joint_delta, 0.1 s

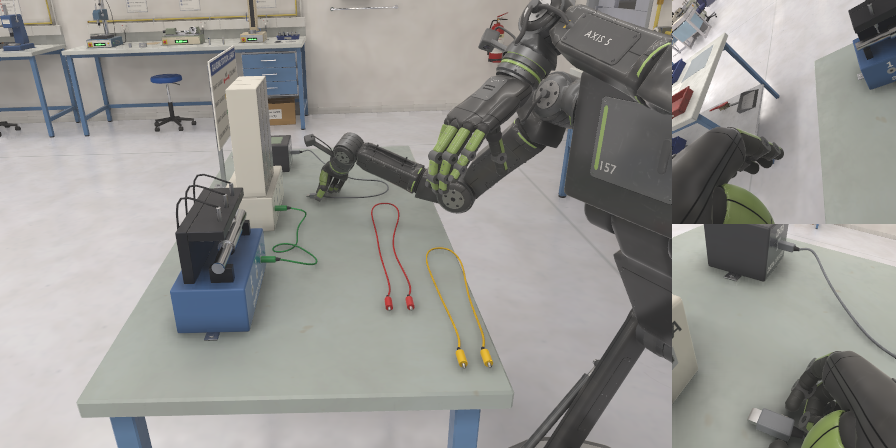R joints 20 34 42 71 -15 -74 77, 373 -756 880, 40 -17 -90, -45 -89 -3, 16, tips 17 26 106, 17 69 108, 6 44 74, -10 41 66, -22 39 60. L joints 109 17 -76 108 76 -103 88, 427 -11 1188, 0 0 -100, -100 0 0, 96, tips 15 12 123, 21 -106 124, 4 -106 125, -13 -107 122, -28 -104 102. Torso joints 455. Base. Camera 885 579 1446, -36 -84 -41, -91 40 -3

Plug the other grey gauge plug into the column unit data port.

R500497499490497512506501t500500499i500500500m500500499r500500499l500500500 L500500500499500500500500 B500500500
